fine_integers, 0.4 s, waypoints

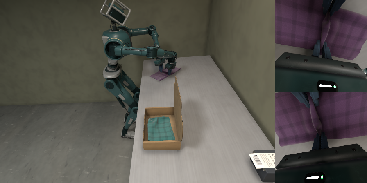R 501 -60 15, -13 13 -98, 69 72 1, 4. L 431 4 16, 16 -13 -98, -69 -72 -1, 9. Base. Camera 388 -1544 828, -12 82 -56, 99 7 -11
50082,-5995,1517,-11009,-27604,-1178,383,43077,423,1580,28379,-11461,3012,946,0,0,0

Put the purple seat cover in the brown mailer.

50034,-5996,5415,-10873,-27622,-1091,0,43198,565,5413,28546,-11236,2956,485,-7,9,1
